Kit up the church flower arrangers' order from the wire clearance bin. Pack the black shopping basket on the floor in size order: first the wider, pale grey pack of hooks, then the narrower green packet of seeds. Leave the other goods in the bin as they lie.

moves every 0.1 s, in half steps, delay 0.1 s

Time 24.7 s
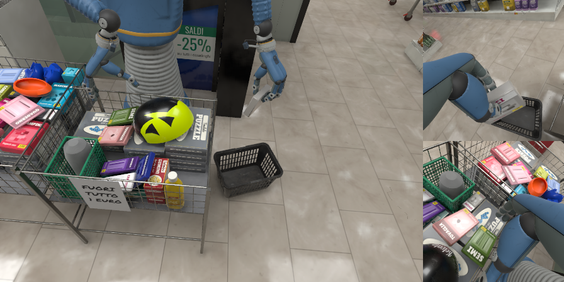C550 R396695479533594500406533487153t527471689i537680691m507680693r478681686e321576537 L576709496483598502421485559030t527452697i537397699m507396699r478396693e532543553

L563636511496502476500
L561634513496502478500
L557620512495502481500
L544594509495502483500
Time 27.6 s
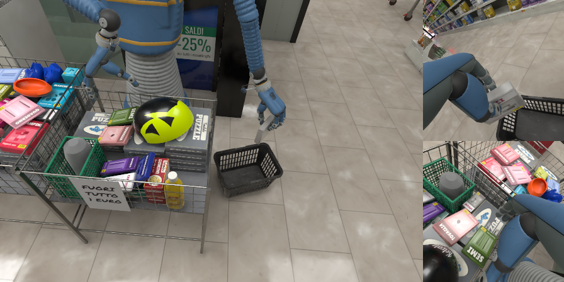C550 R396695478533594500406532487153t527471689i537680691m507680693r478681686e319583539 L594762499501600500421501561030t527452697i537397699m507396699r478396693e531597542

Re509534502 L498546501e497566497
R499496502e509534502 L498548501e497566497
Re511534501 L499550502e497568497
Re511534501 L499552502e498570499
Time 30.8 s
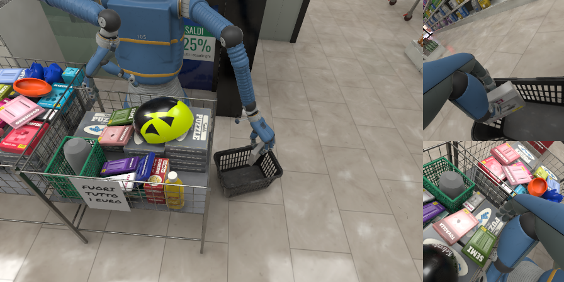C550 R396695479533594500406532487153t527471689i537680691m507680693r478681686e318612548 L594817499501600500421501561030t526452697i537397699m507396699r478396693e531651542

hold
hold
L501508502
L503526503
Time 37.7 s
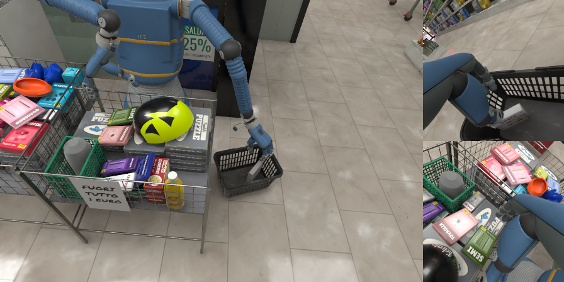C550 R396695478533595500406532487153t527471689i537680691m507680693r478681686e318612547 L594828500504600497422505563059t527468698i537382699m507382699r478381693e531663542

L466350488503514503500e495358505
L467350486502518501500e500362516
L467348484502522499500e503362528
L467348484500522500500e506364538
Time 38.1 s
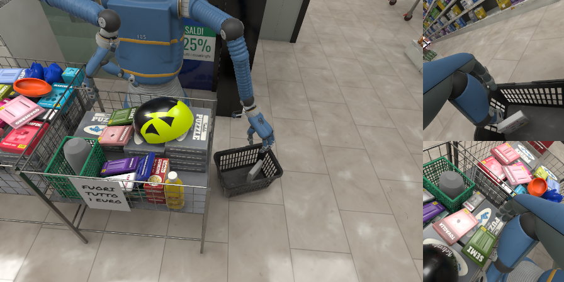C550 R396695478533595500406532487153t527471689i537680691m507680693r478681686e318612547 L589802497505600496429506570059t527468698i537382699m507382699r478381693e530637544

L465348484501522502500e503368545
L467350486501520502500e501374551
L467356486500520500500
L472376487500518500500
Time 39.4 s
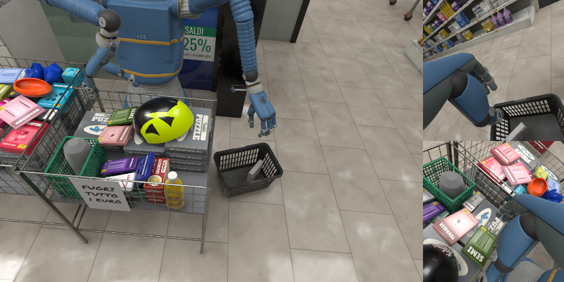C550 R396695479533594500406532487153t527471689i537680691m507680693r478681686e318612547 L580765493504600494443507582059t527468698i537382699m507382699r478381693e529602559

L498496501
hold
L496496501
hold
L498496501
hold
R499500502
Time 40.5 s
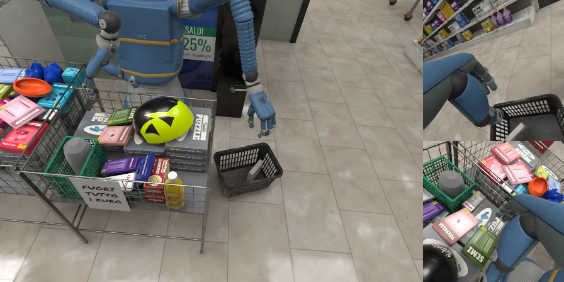C550 R396698478533594500406532487153t527471689i537680691m507680693r478681686e317613547 L580765493504600494443507582059t527468698i537382699m507382699r478381693e529602559

R487588499
R487596499
R487594499
R489586499
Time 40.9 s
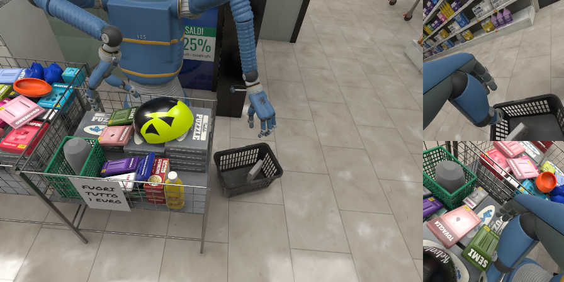C550 R394715478532595499406532486153t527471689i537680691m507680693r478681686e316620544 L580765493504600494443507582059t527468698i537382699m507382699r478381693e529602559

R492566500
R494544502
R496522501498500501500
hold
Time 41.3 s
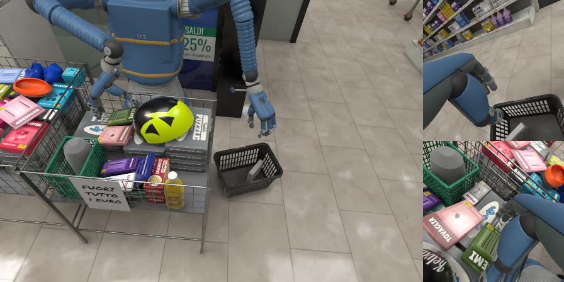C550 R393725477533595499406532486153t527471689i537680691m507680693r478681686e315625543 L580765493504600494443507582059t527468698i537382699m507382699r478381693e529602559

hold
hold
R499502502
R503510503
R507526502
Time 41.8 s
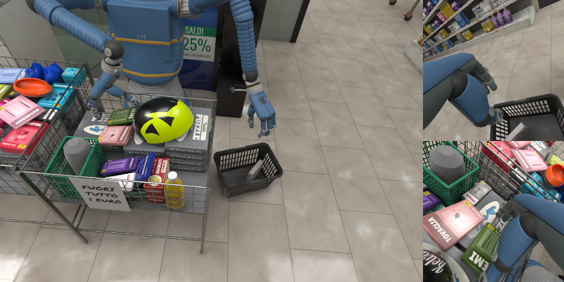C550 R393725477532595499406532486153t527471689i537680691m507680693r478681686e316625542 L580765493504600494443507582059t527468698i537382699m507382699r478381693e529602559

R511538503
R511542503
R511538503500500500500
R507526502
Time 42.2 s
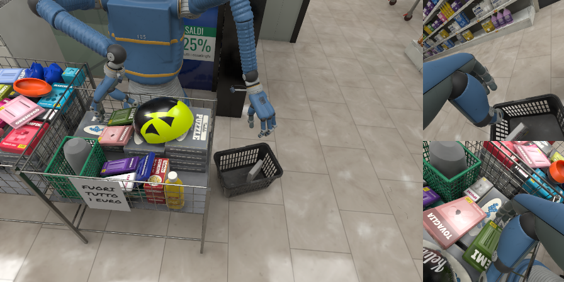C550 R395732477532595499406532486153t527471689i537680691m507680693r478681686e318629541 L580765493504600494443507582059t527468698i537382699m507382699r478381693e529602559

R505516503
hold
hold
hold
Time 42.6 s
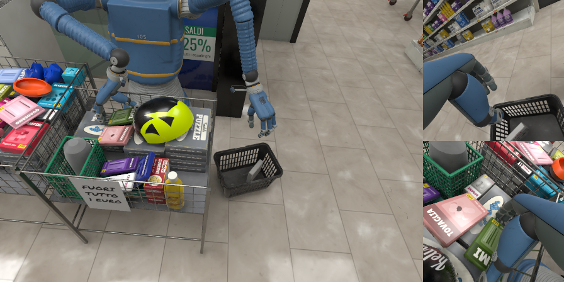C550 R396735477531595499406530486153t527471689i537680691m507680692r478681686e320630541 L580765493504600494443507582059t527468698i537382699m507382699r478381693e529602559

hold
Rt500504503i500495503m500496503r500496503
Rt500505503i500494503
Rt500506503i500494503m500495503r500495503
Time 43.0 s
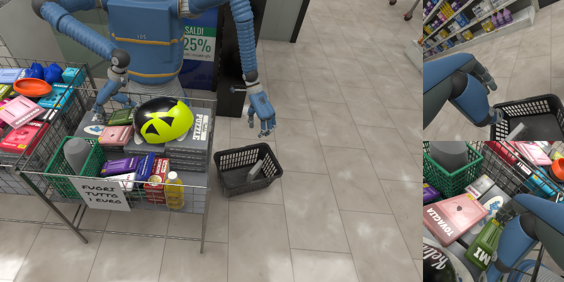C550 R396735477530595499405529486153t526472691i537677693m507679693r478679688e320630541 L580765493504600494443507582059t527468698i537382699m507382699r478381693e529602559

Rt500505503i500495503m500494503r500495503
Rm500494503r500495503
Rt500503501i500497502m500494503r500496503
R503504503t500505502i500495502m500494503r500495503
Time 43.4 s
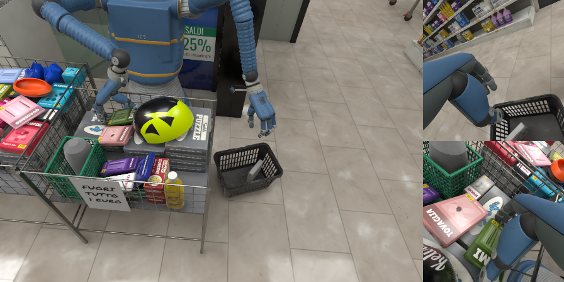C550 R396735477529596499405529486153t526478694i537671696m507677695r478673691e321630541 L580765493504600494443507582059t527468698i537382699m507382699r478381693e529602559

Ri500495502m500493503r500495502
Ri500496502m500493503r500494501
Rt500498499i500502499r500495500
Rm500493503r500495500
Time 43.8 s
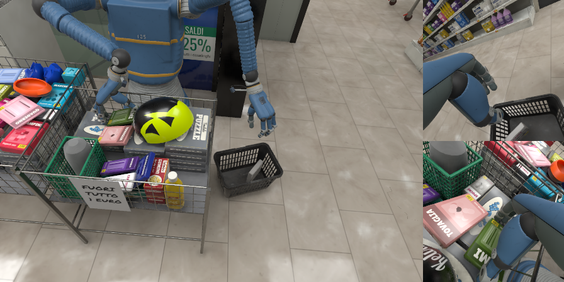C550 R396734477529596499405528486153t526480695i537669698m507674697r478666694e321630541 L580765493504600494443507582059t527468698i537382699m507382699r478381693e529602559

Rr500495500
Rm500494502r500495500
Ri500501500m501493502r500495500
Rr500495500
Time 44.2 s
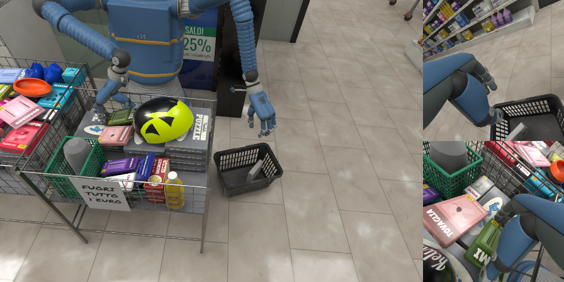C550 R396734477529596499405528486153t526478694i537671696m507671698r478660694e321630541 L580765493504600494443507582059t527468698i537382699m507382699r478381693e529602559

Ri500501500r499495500
Rr499495500
Rm500495501r500495500
Rr500495500
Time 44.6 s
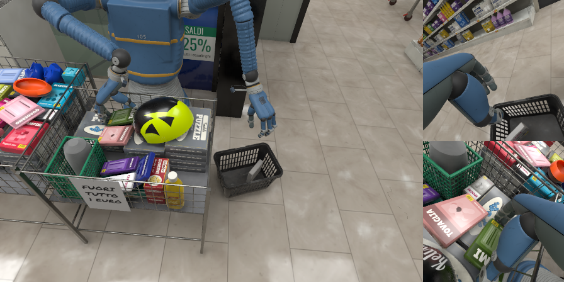C550 R396734477529596499405528486153t526478694i537672696m507669699r478653693e321630541 L580765493504600494443507582059t527468698i537382699m507382699r478381693e529602559

Rt500504501i500497501m500499500r500512500
Rt500507503i500495502
Rt500507502
Rm500498501
Rt500505501i500496501m500497501r500499500
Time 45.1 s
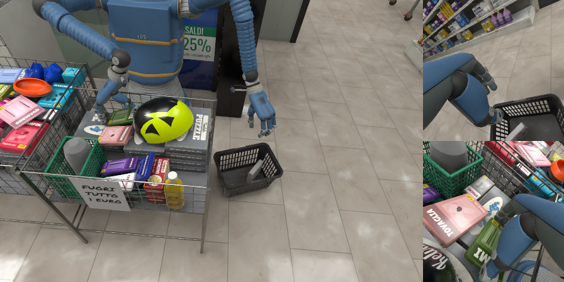C550 R396734477529596499405529486153t526482696i537670697m507670698r478665694e321630541 L580765493504600494443507582059t527468698i537382699m507382699r478381693e529602559

Rt500511504i500490504m500491502
Rt500512504i500489504m500490502
Rt501513504r500498500
Rt501515504i500488504m500496501
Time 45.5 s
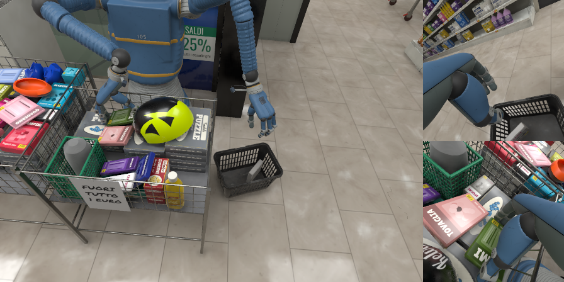C550 R396734477530595499405529486153t526482696i537669698m507665699r478664694e320630541 L580765493504600494443507582059t527468698i537382699m507382699r478381693e529602559

hold
R501502504r500498500
R499494504
R497474503
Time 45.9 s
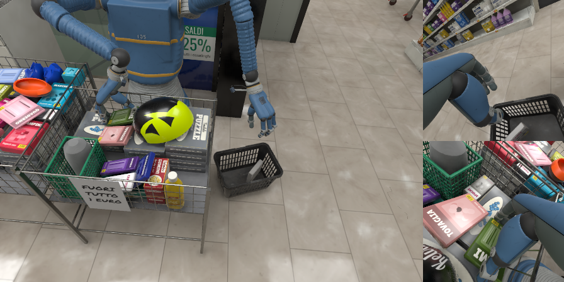C550 R396734477530595498405529486153t526482696i537668698m507665699r478661694e320629541 L580765493504600494443507582059t527468698i537382699m507382699r478381693e529602559

R492450502t500516504r500498500
R485416498
R479392497t501518505i499488504m500495501r500497501
R476378494e488460516
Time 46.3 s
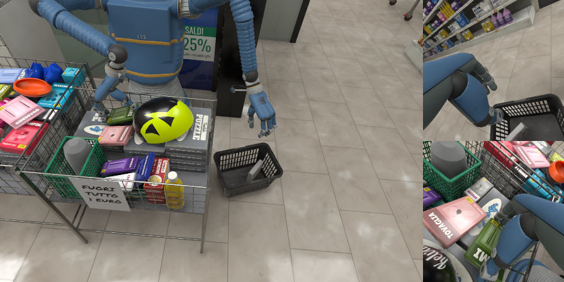C550 R395725477532595498406531486153t526483696i537668698m507665700r478659693e317624543 L580765493504600494443507582059t527468698i537382699m507382699r478381693e529602559

R474374494t501520505i499487504m500495500r500498500
R473376493t500510502i500495501m500495500r500499500
R474376494t499506501
R478396495t499491497i501505498m500496500r500496500
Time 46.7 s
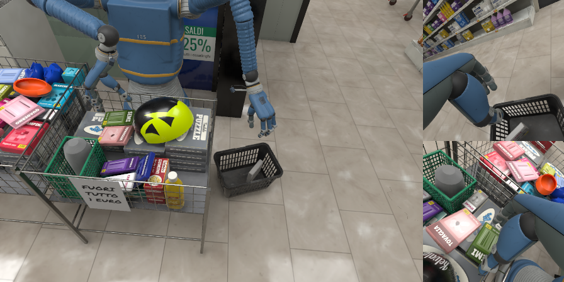C550 R391704476532595499406532486126t527503701i536653703m507658700r478657694e313615547 L580765493504600494443507582059t527468698i537382699m507382699r478381693e529602559

R487436499i501506497m500496499
R494476502t500491497i500504498
Rt500499499i500499499m500496500r500496500
R499498502t500503499i500496499m500495500r500496500
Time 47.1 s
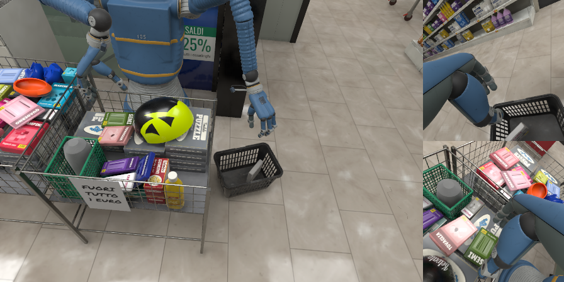C550 R388693475532595499406532486135t526494698i537657700m507653699r478653694e313611548 L580765493504600494443507582059t527468698i537382699m507382699r478381693e529602559

Rt500503500i500496500m500495500r500496500
Rt500504500i500496500m500495500r500496500
Rt500505500i500494500m500495500r500496500
Ri500496500m500495500r500496500
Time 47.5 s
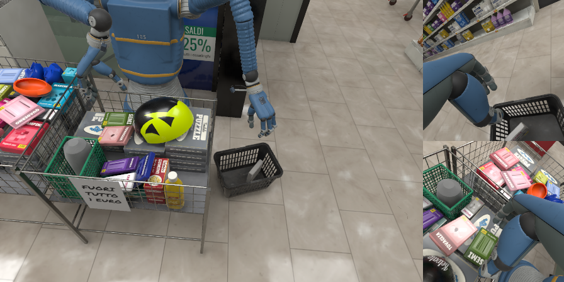C550 R388693475532595499406532486125t526498698i537652700m507647700r478648694e313611549 L580765493504600494443507582059t527468698i537382699m507382699r478381693e529602559

Rt500504500i500496500m500495500r500496500
Rt500504500i500495500m500495500r500496500
Rt500504500m500495500r500496500
Rt500504500i500495500m500495500r500495500
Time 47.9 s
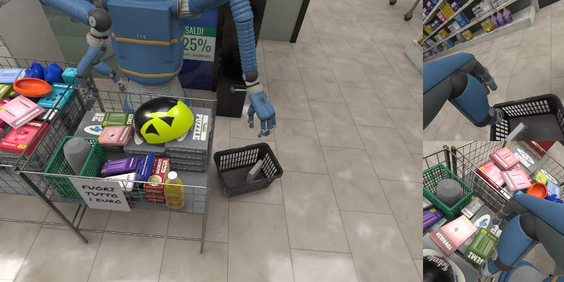C550 R388693475532595499406532486113t526504698i537645700m507641699r478643694e313611549 L580765493504600494443507582059t527468698i537382699m507382699r478381693e529602559

Rt500504500i500495500m500495500r500495500
Rt500504500i500495500m500495500r500495500
Rt500504500i500495500m500495500r500495500
Rt500504500i500495500m500495500r500495500
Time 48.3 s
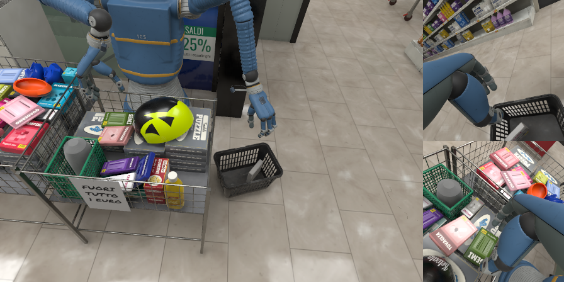C550 R388693475532595499406532486102t527509698i537639700m507634700r478637694e313611549 L580765493504600494443507582059t527468698i537382699m507382699r478381693e529602559

Rt500504500i500495500m500495500r500495500
Rt500504500i500495500m500495500r500495500
Rt500504500i500495500m500495500r500495500
Rt500505500i500495500m500495500r500495500
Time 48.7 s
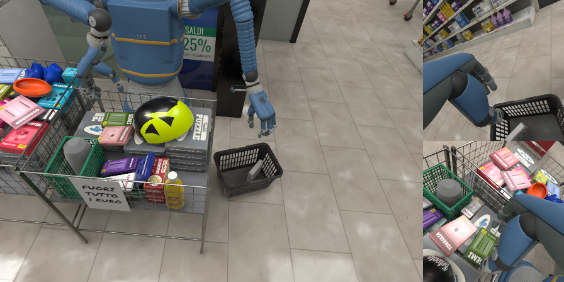C550 R388693475532595499406532486091t527513698i537633700m508628700r478630694e313611549 L580765493504600494443507582059t527468698i537382699m507382699r478381693e529602559

Rt500505500i500495500m499495500r500495500
Rt500505500i500495500m499495500r500495500
Rt500505500i500495500m500495500r500495500
Rt500505500i500495500m500495500r500495500
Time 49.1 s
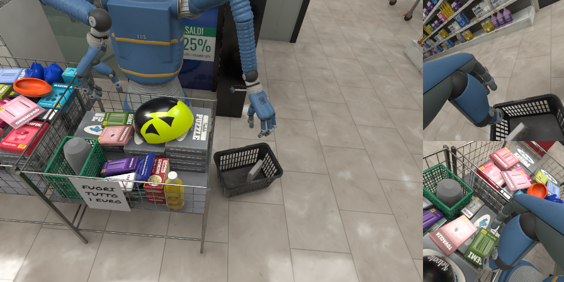C550 R388693475532595499406532486079t527519698i537627700m507622700r478624694e313611549 L580765493504600494443507582059t527468698i537382699m507382699r478381693e529602559

Rt500505500i500495500m500495500r500495500
Rt500505500i500495500m500495500r500495500
Rt500505500i500495500m500495500r500494500
Rt500505500i500495500m500495500r500494500
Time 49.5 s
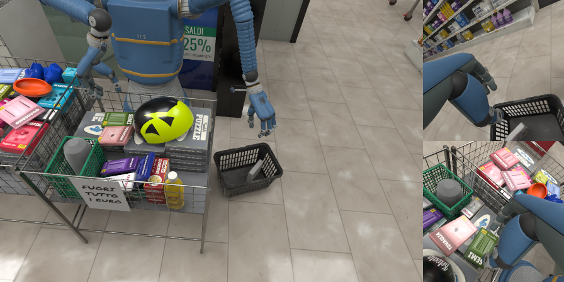C550 R388693475532595499406532486067t527525698i537620700m507616700r478618694e313611549 L580765493504600494443507582059t527468698i537382699m507382699r478381693e529602559

Rt500505500i500495500m500495500r500494500
Rt500505500i500495500m500495500r500494500
Rt500505500i500495500m500495500r500494500
Rt500505500i500495500m500495500r500494500
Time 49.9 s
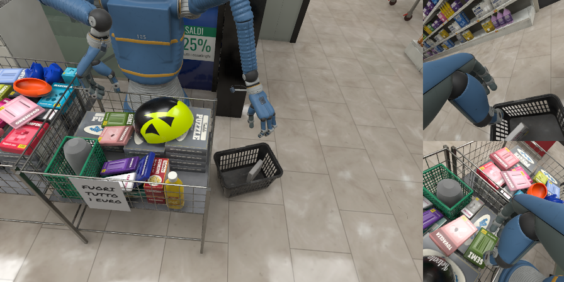C550 R388693475532595499406532486055t527531698i536614700m507609700r478610694e313611549 L580765493504600494443507582059t527468698i537382699m507382699r478381693e529602559

Rt500506500i500495500m500495500r500494500
Rt500506500i500495500m500495500r500494500
Rt500506500i501495500m500495500r500494500
Rt500506500i501495500m500495500r500494500
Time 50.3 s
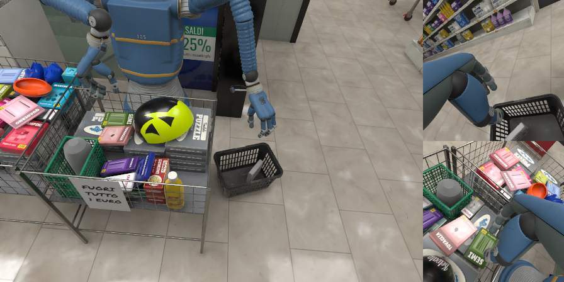C550 R388693475532595499406532486041t527538698i536608700m507603700r478602694e313611549 L580765493504600494443507582059t527468698i537382699m507382699r478381693e529602559

Rt500506500i500495500m500495500r500494500
Rt499506500i500495500m500495500r500494500
Rt499506500i500495500m500495500r500494500
Rt500506500i500495500m500495500r500494500
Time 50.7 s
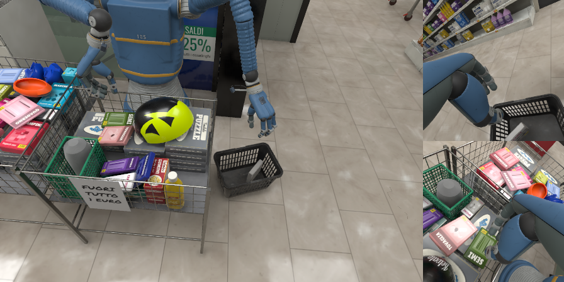C550 R388693475532595499406532486028t527545698i537601700m507597700r478595694e313611549 L580765493504600494443507582059t527468698i537382699m507382699r478381693e529602559

Rt500506500i500495500m500495500r500494500
Rt500506500i500495500m500495500r500494500
Rt500506500i500495500m500495500r500495500
Rt500506500i500494500m500495500
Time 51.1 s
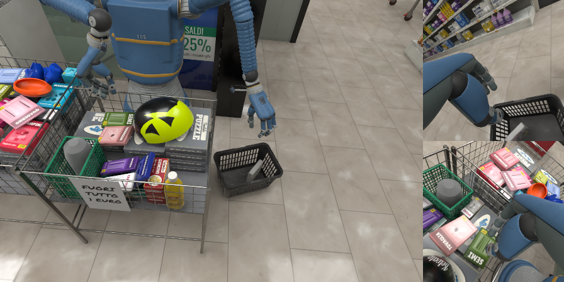C550 R388693475532595499406532486014t527552698i537595700m507590700r478587694e313611549 L580765493504600494443507582059t527468698i537382699m507382699r478381693e529602559

Rt500506500i500494500m500495500
Rt500506500i500494500m500496500
Rt500506500i500494500
R497498503t500495500i500507500m500511500r500510499
